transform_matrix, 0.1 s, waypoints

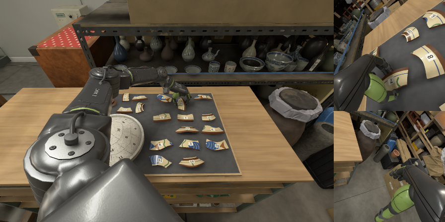R 334 -353 363, 0 0 -100, 100 0 0, 96, tips 15 -12 123, 21 106 124, 4 106 125, -13 107 122, -28 104 102. L 566 435 29, 6 -5 -100, -80 60 -8, 43, tips 15 -17 124, 23 -75 125, 6 -76 125, -10 -40 63, -21 -39 57. Base. Head 46 46. Camera 78 58 592, 49 50 -72, 71 -70 0
right matrix: 0.000 1.000 -0.002 0.334 1.000 0.000 0.000 -0.353 0.000 -0.002 -1.000 0.363; gripper: 0.096; thumb: 0.015 -0.012 0.123; index: 0.021 0.106 0.124; middle: 0.004 0.106 0.125; ring: -0.013 0.107 0.122; little: -0.028 0.104 0.102
left matrix: -0.600 -0.798 0.060 0.566 -0.800 0.597 -0.055 0.435 0.008 -0.081 -0.997 0.029; gripper: 0.043; thumb: 0.015 -0.017 0.124; index: 0.023 -0.075 0.125; middle: 0.006 -0.076 0.125; ring: -0.010 -0.040 0.063; little: -0.021 -0.039 0.057
base: 0.000 0.000 0.000
head: 0.795 0.800

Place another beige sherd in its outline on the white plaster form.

right matrix: 0.000 1.000 -0.001 0.334 1.000 0.000 0.000 -0.353 0.000 -0.001 -1.000 0.363
left matrix: -0.601 -0.796 0.064 0.566 -0.799 0.598 -0.062 0.436 0.012 -0.088 -0.996 0.041; gripper: 0.028; thumb: 0.016 -0.028 0.122; index: 0.023 -0.068 0.124; middle: 0.006 -0.069 0.123; ring: -0.010 -0.040 0.058; little: -0.021 -0.040 0.054
head: 0.793 0.800
